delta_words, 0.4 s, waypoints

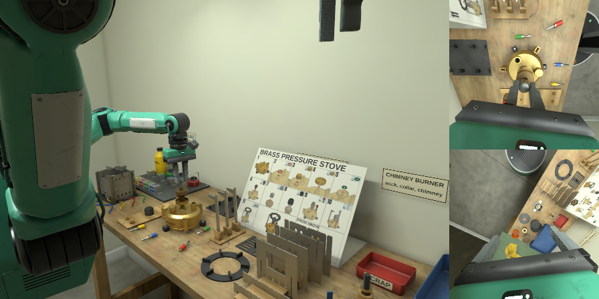R 147 -54 430, 0 100 0, 10 0 100, 110. L -173 372 1098, 0 100 0, -84 0 -55, 22. Base. Camera 548, -1 23 97, 100 4 0

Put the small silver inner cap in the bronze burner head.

L left 2 down 10 tipaway 0 close 9 B500500500
